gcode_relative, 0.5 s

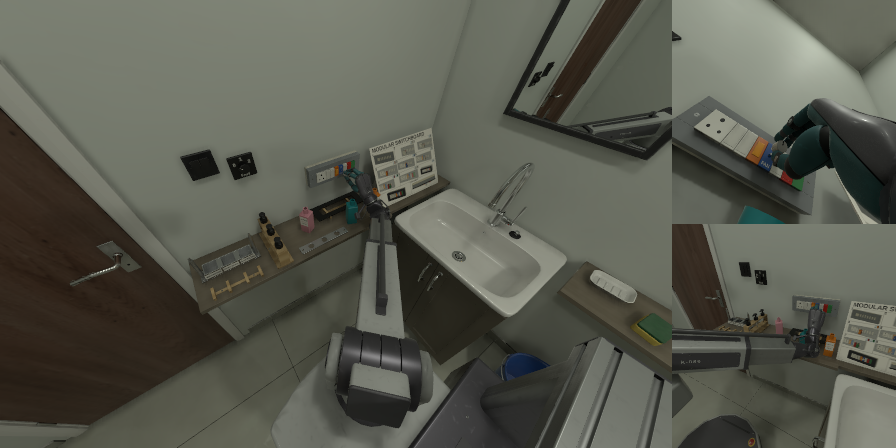R 646 -432 211, 100 3 0, 0 1 100, 11, tips 15 35 122, 23 61 122, 7 61 123, -8 28 64, -17 31 56. Base. Camera 17 120 770, 55 -43 -72, -62 -79 0

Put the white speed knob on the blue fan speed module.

G91 G1 X2.5 Y-0.4 Z-0.4 A0.0 B0.0 C0.0 S0.0
